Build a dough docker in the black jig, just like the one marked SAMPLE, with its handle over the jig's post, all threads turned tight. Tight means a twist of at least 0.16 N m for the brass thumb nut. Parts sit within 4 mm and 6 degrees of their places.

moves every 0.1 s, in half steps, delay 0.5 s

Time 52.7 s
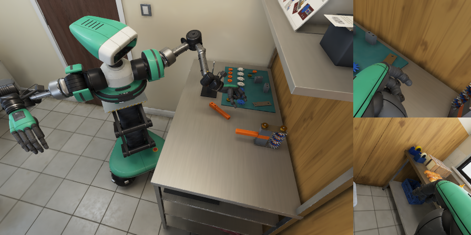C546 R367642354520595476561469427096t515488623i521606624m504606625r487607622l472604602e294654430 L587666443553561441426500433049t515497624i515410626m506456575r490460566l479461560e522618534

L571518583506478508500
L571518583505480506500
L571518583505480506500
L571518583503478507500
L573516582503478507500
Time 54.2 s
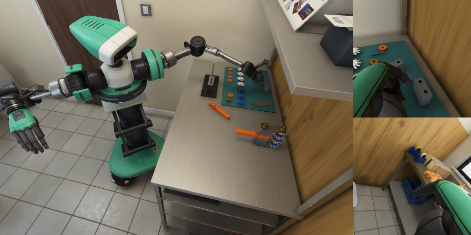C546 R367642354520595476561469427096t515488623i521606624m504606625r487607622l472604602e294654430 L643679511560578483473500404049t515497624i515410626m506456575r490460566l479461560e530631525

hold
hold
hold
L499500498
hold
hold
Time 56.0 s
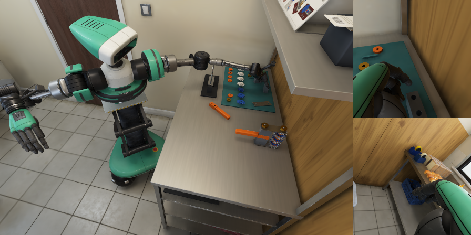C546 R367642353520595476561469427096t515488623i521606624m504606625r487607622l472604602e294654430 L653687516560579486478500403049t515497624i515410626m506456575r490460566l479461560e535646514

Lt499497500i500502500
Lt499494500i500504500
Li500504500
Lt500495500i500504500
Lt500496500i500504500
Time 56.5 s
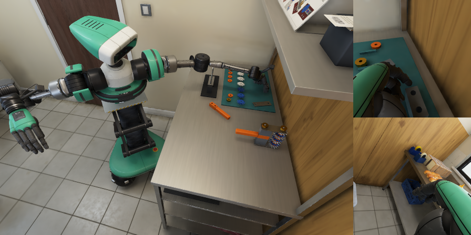C546 R367642354520595476561469427096t515488623i521606624m504606625r487607622l472604602e294654430 L653691516560579486478500403048t515496624i515410626m506456575r490460566l479461560e535647513

Lt500496500i500504500
Lt500496500i500504500
Li500505500
Lt500497500i500505500
Lt500497500i500501500
Lt501497500i501504500m500500499r500500499
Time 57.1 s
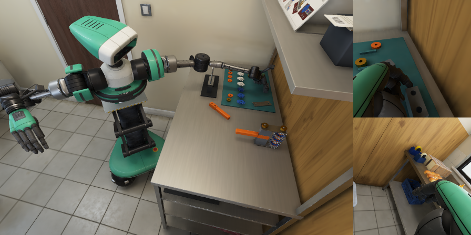C546 R367642354520595476561469427096t515488623i521606624m504606625r487607622l472604602e294654430 L653691516560579486478500403037t515489624i515417626m506456575r490460566l479461560e535647513

Lt501490499i501510499m500500497r500500497l500500498
Lt501484498i501517497l501500497
Lt501483497i501517497m500500497r500500497
Lt501481497i501518497m500500497r500500497l501499497
Li502517497m500500497r500500497
Lm500500497r500500497l500500498
Lm500500497r500500497l500500498
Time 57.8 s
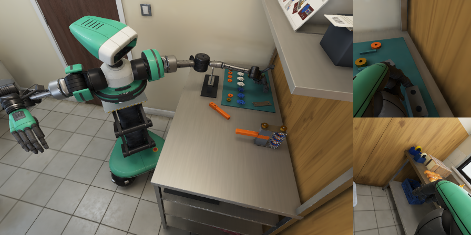C546 R367642354520595476561469427096t515488623i521606624m504606625r487607622l472604602e294654430 L653691516560579486478500403032t515486624i515422625m506456572r490460564l479461558e535647513

hold
L500496500m500500497r500499497l500499498
L500482500
L500462500m500500497l500499498
L500434500m500499498r499499499
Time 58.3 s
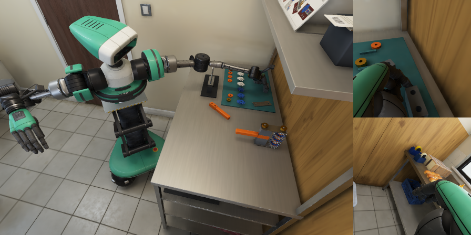C546 R367642354520595476561469427096t515488623i521606624m504606625r487607622l472604602e294654430 L653691516560579486478500403031t515485624i515422625m506456568r490460560l479461554e535647513

L497414499
L491400500500502500500
L482394500r500498499l500499499
L467396496499506498500
L450402493499508498500
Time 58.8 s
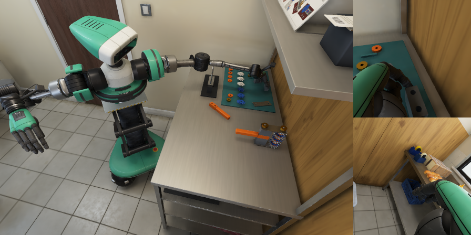C546 R367642354520595476561469427096t515488623i521606624m504606625r487607622l472604602e294654430 L653684516560579487478500402031t515485624i515422625m506456563r490459557l478459552e535645514

L436414491500510500500
L433426490501510502500
L446446493501508502500
L462462496
L481482498498504501500
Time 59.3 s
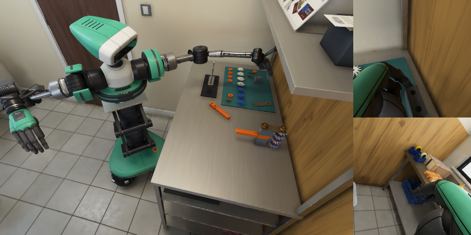C546 R367642353520595476561469427096t515488623i521606624m504606625r487607622l472604602e294654430 L647658515560578485475500403032t515485624i515422625m506455563r490457556l478458551e531633524

hold
hold
L500500500
B500500501
B502496509
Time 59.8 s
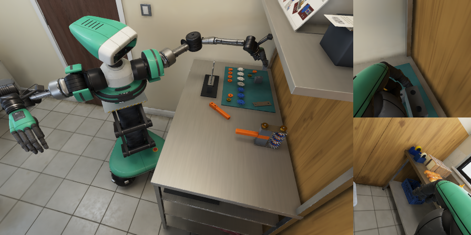C546 R367642353520595476561469427096t515488623i521606624m504606625r487607622l472604602e294654430 L634645513559579481469500405032t515485624i515422625m506455563r490457556l478458550e523622534

B506488524
B510480542
B513474556
B516470565
B517468569
B517469567
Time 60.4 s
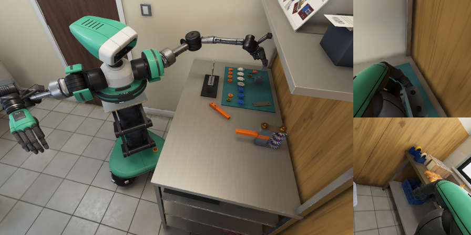C546 R368642352520595476562469428096t515488623i521606624m504606625r487607622l472604602e294654425 L634645517559579482471500404032t515485624i515422625m506455563r490457556l478458550e520622536

B515473560
B511478547
B507486532
B503494514
hold
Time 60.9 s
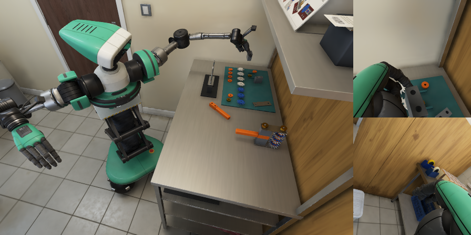C546 R389642333525595482576469443096t515488623i521606624m504606625r487607622l472604602e302654387 L612645551562579495492500400032t515485624i515422625m506455563r490457556l478458550e496622546

hold
hold
hold
hold
hold
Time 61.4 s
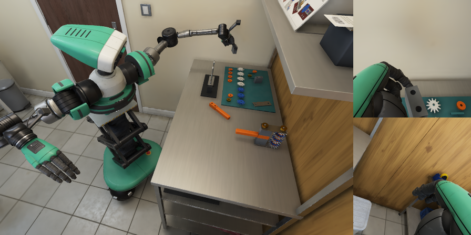C546 R403642325527595485583469453096t515488623i521606624m504606625r487607622l472604602e308654371 L597644568562579502504500400032t514485624i515422625m506455563r490457556l478458550e485622549

hold
L482500491500502500500
L461502479500506500500
L434502465500510500500
L414506455500514500500
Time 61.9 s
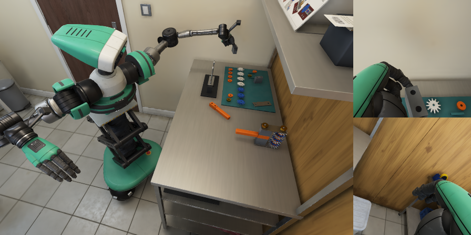C546 R402642325527595485583469453096t515488623i521606624m504606625r487607622l472604602e308654372 L598645568562579502504500400032t514485624i515422625m506455563r490457556l478458550e485622549

L402510450500514500500
L400512449500516500500
L399512447501516502500
L399510447499516503500e409508519
L401508448499516503500e418542524
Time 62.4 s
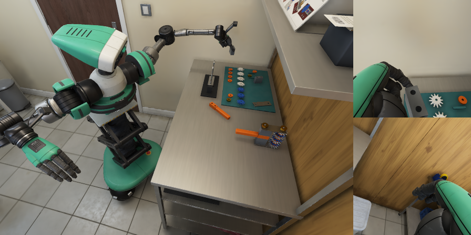C546 R403642325527595485583469453096t515488623i521606624m504606625r487607622l472604602e308654371 L588646563562578499499500400032t514485624i515422625m506455563r490457556l478458550e473617554

L408508453501514502500e431570527
L426506462501512502500e450570520
L448504474501510502500e466554512
L473502486e483530506
L491500495500502500500
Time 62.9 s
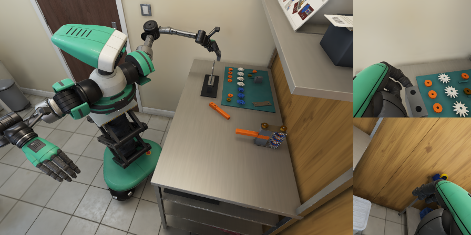C546 R403642325527595485583469453096t515488623i521606624m504606625r487607622l472604602e308654371 L562649548561578491486500401032t514485624i515422625m506455563r490457556l478458550e449617560

hold
hold
hold
L500498500
hold
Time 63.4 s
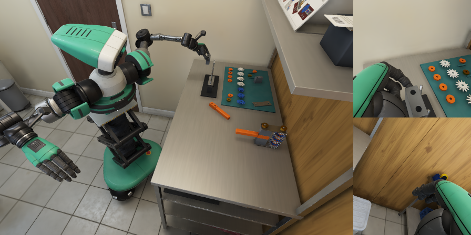C546 R402642325527595485583469453096t515488623i521606624m504606625r487607622l472604602e308654372 L548651541560579486478500403032t514485624i515422625m506455563r490457556l478458550e440629563

L500496500
hold
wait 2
L515500495e523512502
L531500487e548522503
L544502481498498501500e561514502
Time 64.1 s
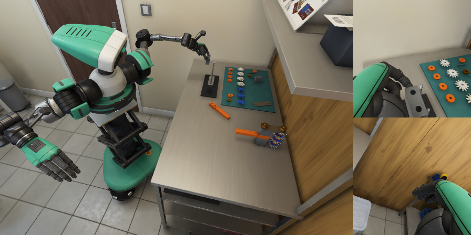C546 R403642325527595485583469453096t515488623i521606624m504606625r487607622l472604602e308654372 L548651541560579486478500403032t514485624i515422625m506455563r490457556l478458550e441629563

L544502481e556500497
L529504486
L513506494500500500500
L504508498
L500512500
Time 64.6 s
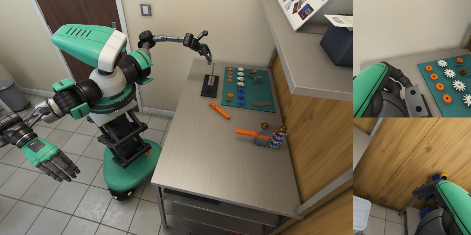C546 R403642325527595485583469453096t515488623i521606624m504606625r487607622l472604602e308654372 L554651538560579486478499402032t514485624i515422625m506455563r490457556l478458550e448632563

L500514500
L500512500
L498508501
hold
hold
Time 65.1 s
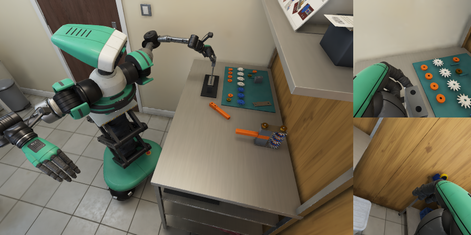C546 R402642325527595485583469453096t515488623i521606624m504606625r487607622l472604602e308654372 L558653537560579486478499402032t514485624i515422625m506455563r490457556l478458550e453631563

L501498502
L501500502
L500510500
L500520500
L500520500
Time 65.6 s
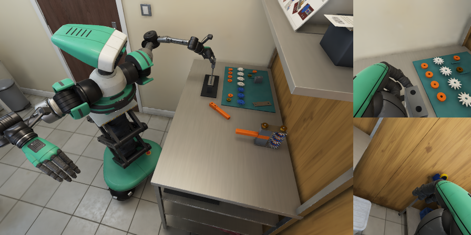C546 R403642325527595485583469453096t515488623i521606624m504606625r487607622l472604602e308654372 L558655537560579486478499402032t515485624i515422625m506455563r490457556l478458550e453631563

L500518500
L500514500
L500512500
L500512500
L500512500
hold
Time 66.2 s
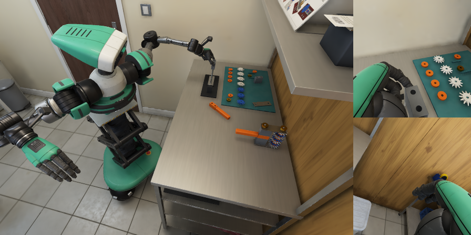C546 R402642325527595485583469453096t515488623i521606624m504606625r487607622l472604602e308654372 L558659537560579486478499402032t515485624i515422625m506455563r490457556l478458550e452631563

hold
hold
L500520500
L500542500
L501566502
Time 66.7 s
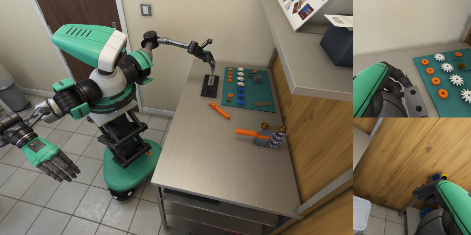C546 R403642325527595485583469453096t515488623i521606624m504606625r487607622l472604602e308654372 L558662537560579486478499402032t515485624i515422625m506455563r490457556l478458550e452631563

L501580502e503508501
L498586501e508510498
L498582501e511508499
L501564502
L501540502
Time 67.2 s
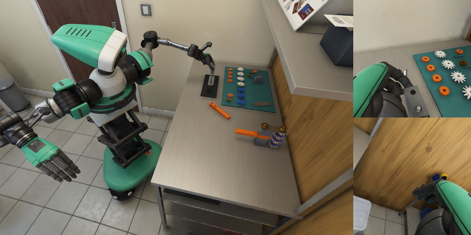C546 R403642325527595485583469453096t515488623i521606624m504606625r487607622l472604602e308654372 L558670537560579486478499402032t515485624i515422625m506455563r490457556l478458550e452631563

L498520501
hold
hold
hold
Lt500491499i501509499
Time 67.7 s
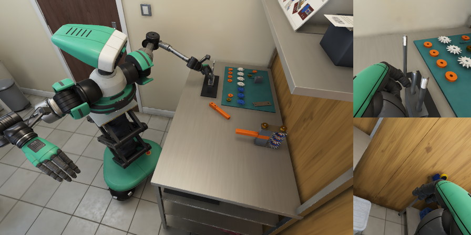C546 R403642325527595485583469453096t515488623i521606624m504606625r487607622l472604602e308653372 L558689537560579486478499402032t515485624i515422625m506455563r490457556l478458550e454633563

Lt500499500i500500501
Lt500501500i500499500
Lt500501500i500499500
Lt500502500i500498499
Lt500502500i500497500
Lt500508500i500492500m500501504r500501504l500501503
Lt500510500i500490500m500500506
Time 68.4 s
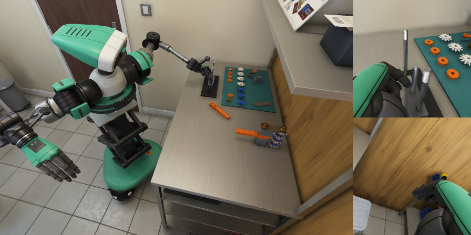C546 R403642325527595485583469453096t515488623i521606624m504606625r487607622l472604602e308654372 L558689537560579486478499402034t515487624i515421626m506455563r490457556l478458550e454633563

Lm500500506r500502507l501502506
Lt500503500m500500506l500501503
Lm500501505r500499503l501502503
Lm500501504r500500502l501501503
L500490500r500500502
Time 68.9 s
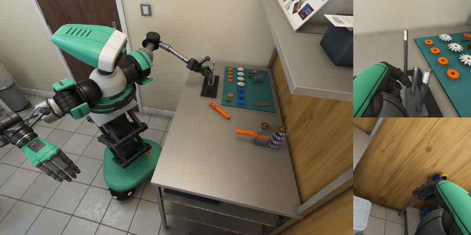C546 R403642325527595485583469453096t515488623i521606624m504606625r487607622l472604602e308654372 L558689537560579486478499402045t514494624i515412625m506456567r490458559l478459553e454633563

L500476500t501500500r500501502
L500456500l500500501
L500438500r500501501
L500426500
L500420500
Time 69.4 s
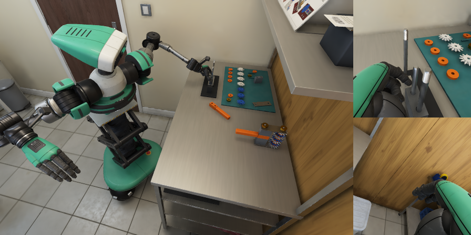C546 R403642325527595485583469453096t515488623i521606624m504606625r487607622l472604602e308654372 L558689537560579486478499402050t514498624i515409625m506457574r490459564l479461558e454633563

L500420500
L498422501
L500432500e504504500
L500446500
L500466500
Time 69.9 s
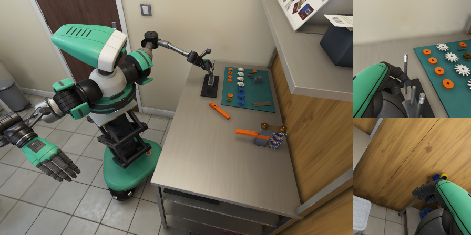C546 R403642325527595485583469453096t515488623i521606624m504606625r487607622l472604602e308654372 L558673537560579486478499402050t515498624i515409625m506457574r490460566l479461559e452631563

hold
hold
hold
hold
hold
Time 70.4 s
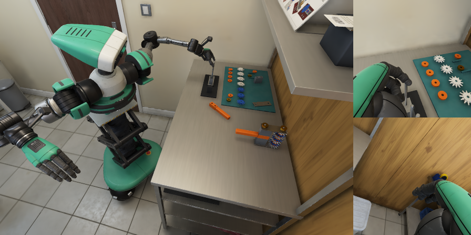C546 R403642325527595485583469453096t515488623i521606624m504606625r487607622l472604602e308653372 L558657537560579486478499402050t515498624i515409625m506457574r490460566l479461559e452631563

hold
L501502502
hold
L500500500
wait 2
Lt500502500i501498500m500500504
Lt500506500i504493500m499495522
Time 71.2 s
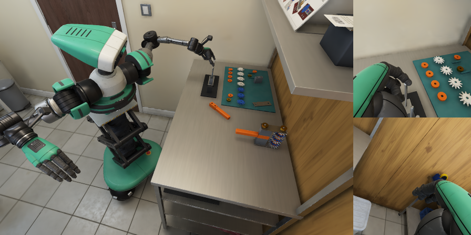C546 R403642325527595485583469453096t515488623i521606624m504606625r487607622l472604602e308653372 L558657537560579486478499402050t515498624i515409625m506457574r490460566l479461559e452631563

Lt500511500i506488500m499473543
Lt500512499i506488499m500448544
Li505493499m501445527
Lt500504499m501466507
Lm501483500
hold
L499498498
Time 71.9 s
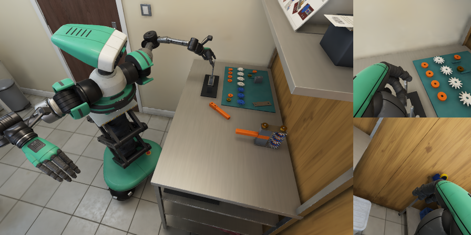C546 R403642325527595485583469453096t515488623i521606624m504606625r487607622l472604602e308653372 L558657537560579486478499402079t515508624i520396625m505432618r490460566l479461559e452631563

L498486487m500499500
L499470471
L498456445502504504500
L497456424502508508500t500497501i500503501m500503500
L498484410504516513500t500492501i500508501m500509500
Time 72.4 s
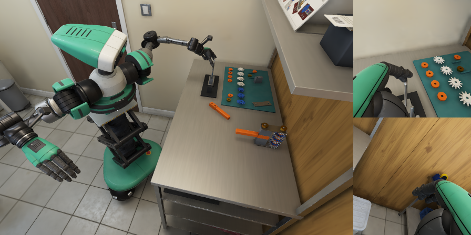C546 R403642325527595485583469453096t515488623i521606624m504606625r487607622l472604602e308653372 L558657537560579486478499402096t515512623i523394624m506394626r490460566l479461559e452631563

L499518405506524517500t500488501i500511501m500512500
L499546411508530521500t500488501i500512500m500511500
L499562420508530521500t500489500i501511500m500512500
L498572423510530522500t500489500i501511500m500512500
L498574423512530521500t500489500i500511500m500512500
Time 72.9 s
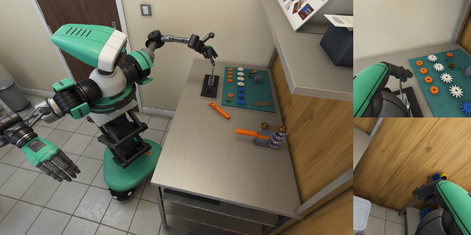C546 R402642325527595485583469453096t515488623i521606624m504606625r487607622l472604602e308653372 L557649521555582484473499404096t515509624i523398625m506397625r490460566l479461559e464630561

L500572422512530521500t500488500i500511500m500512500
L501572424513530518500t500498500i500501500m500501500
L501572424515530517500t500492499i500503499m500503499r500500498l500499499
L501570424515530517500t500499500i500503500m500503500r499500500l500499500
L499568425515530517500t500497500m500504500r500500501
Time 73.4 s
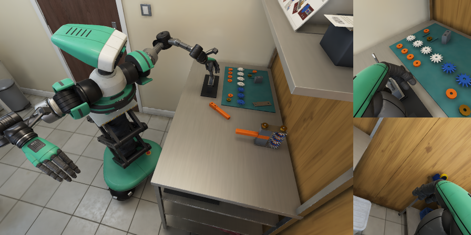C546 R402642325527595485583469453096t515488623i521606624m504606625r487607622l472604602e308653372 L557665499533592480449500414058t515490625i524417626m506417626r490460566l479461559e478630555

L499566429515528513500t500495500i500503500m500503500r500499500
L499552443511522510500t500499500i500501500m500501500r500500501
L498536459508516507500l500501500
L498518479
hold
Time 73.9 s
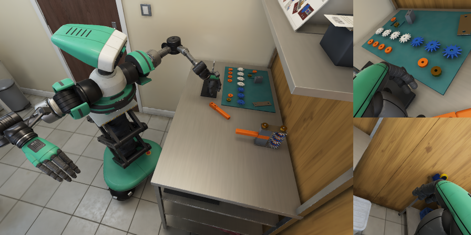C546 R403642325527595485583469453096t515488623i521606624m504606625r487607622l472604602e308653372 L556684480512598487427500431044t515483624i524424626m506424625r490460566l478460559e495636545

L500498500500500500500
hold
hold
L512500488
L525500473
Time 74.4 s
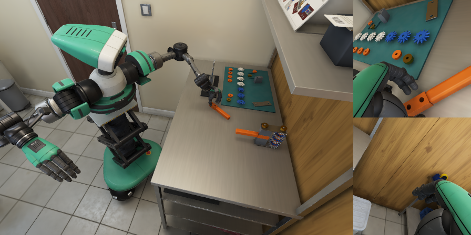C546 R403642325527595485583469453096t515488623i521606624m504606625r487607622l472604602e308653372 L556693471505600493420500440041t515482624i524425625m506425625r490460567l478461559e501641538

L538502455
L546504444
L548504443
L543504450e528518444
L530512466
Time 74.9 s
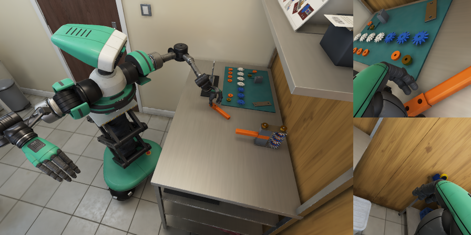C546 R402642325527595485583469453096t515488623i521606624m504606625r487607622l472604602e308653372 L559693468505600493420500441042t515482624i524425625m506425625r490460567l478461559e504643535

L515520481
L505526493
L502524499
L500516500
hold
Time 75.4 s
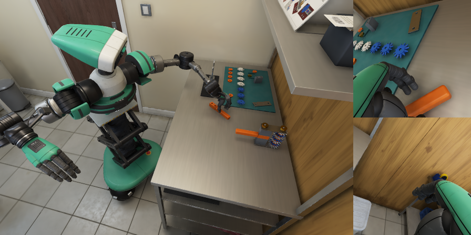C546 R403642325527595485583469453096t515488623i521606624m504606625r487607622l472604602e308654371 L570695455504600493420499440042t515482624i524425625m506425625r490460567l478461559e512649521

hold
Lt500497500i500503500m500503500
Lt500495500i500505500m500505500
Lt500495500i500505500m500505500
Lt500495500i500505500m500505500
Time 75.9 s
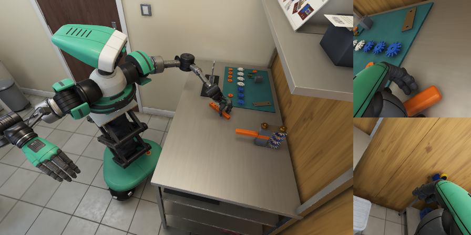C546 R403642325527595485583469453096t515488623i521606624m504606625r487607622l472604602e308654371 L571700454505600493420500441042t515482624i524425625m506425625r490460567l478461559e512650520

Lt500496500i500505500m500505500
Lt500496500i500505500m500505500
Lt500495500i500506500m500505500
Lt500495500i500506500m500505500
Lt500499500i500506500m500505500
Lt501493498i499503499m500503499r500500499
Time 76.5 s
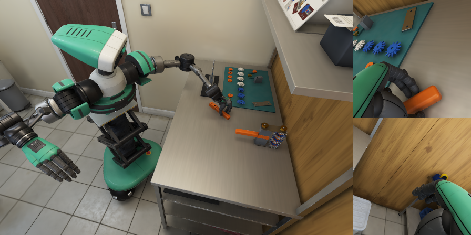C546 R403642325527595485583469453096t515488623i521606624m504606625r487607622l472604602e308654371 L571700454505600493420500441028t515475625i524432626m506432625r490460567l478461559e512650520

Lt501484495i499505497m500505497r500500497l501499498
Lt502477493i498508497m500507496l501499497
Li498509497m499508496r500500497
Li498511497m499510496r500500497l501499498
Lr500500497l501499498
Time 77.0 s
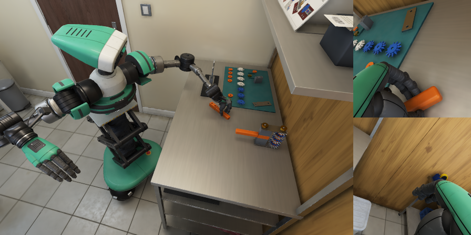C546 R403642325527595485583469453096t515488623i521606624m504606625r487607622l472604602e308654371 L571699454505600493420500441021t515474625i524438626m506438626r490460566l478461559e512650520

Lr500500497l500500498
Lr500500497l500500498
L499498503
L497486508r500499497l500499498
L495470518500502500500
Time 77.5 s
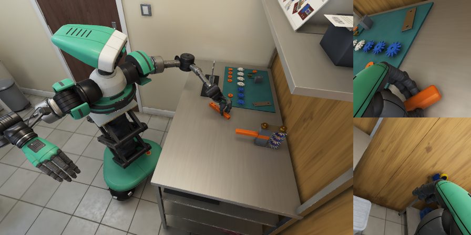C546 R403642325527595485583469453096t515488623i521606624m504606625r487607622l472604602e308654371 L571700454505600493420500441019t515471624i523437626m506437625r490460562l479460555e512650520

L493452537500510500500
L490440554500518500500r500499499l500499498
L488434568499526498500
L487432573499532498500
L487432573500536500500r500499499
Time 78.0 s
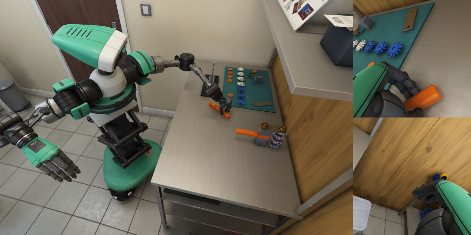C546 R403642325527595485583469453096t515488623i521606624m504606625r487607622l472604602e308654371 L570697456505600493419500441019t515471624i523437626m506437625r490459558l478459552e511649522

L486432571500538500500
L486432571502538499500
L487430573500536500500e427474555
L487430573500536500500
L487432573500538500500
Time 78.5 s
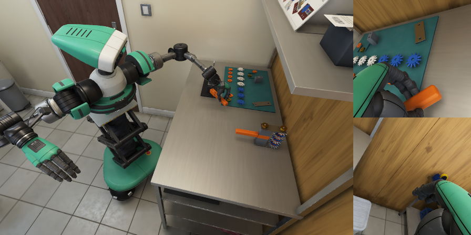C546 R403642325527595485583469453096t515488623i521606624m504606625r487607622l472604602e308654371 L567681473504600492408500462019t515471624i523437626m506437625r490458557l478458551e499638541

L487432573502538499500
L488434572500536500500
L487448575500534500500
L487468575500530500500
L489496561502518499500
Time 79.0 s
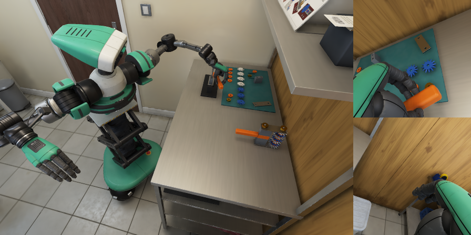C546 R403642325527595485583469453096t515488623i521606624m504606625r487607622l472604602e308654372 L563663492501600491400500494019t515471624i523437626m506437625r490458556l478458550e480631555

L492516539
L496516520
hold
hold
hold
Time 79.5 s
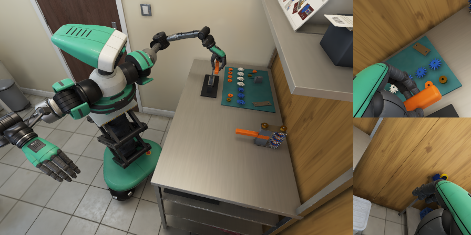C546 R403642325527595485583469453096t515488623i521606624m504606625r487607622l472604602e308654372 L559653510498600491402500521019t515471624i523437626m506437625r490458556l478458550e467632560

hold
L487506502504500500500
L477512502507500501500e483504506
L477514502
L487512502503500501500
L496512500
